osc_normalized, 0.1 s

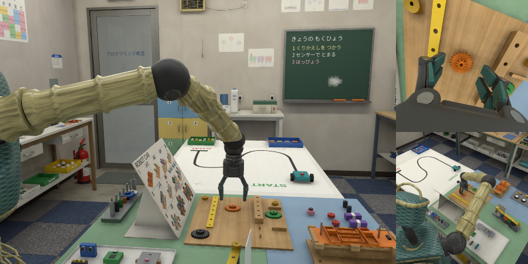R 875 -384 805, -1 0 -100, 68 -73 -1, 78. Base. Camera -64 -1298 1309, 63 76 -18, 77 -64 -1

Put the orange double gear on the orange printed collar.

[0.003, -0.001, -0.019, 0.000, 0.000, 0.000, -0.39, 0.000, 0.000, 0.000]
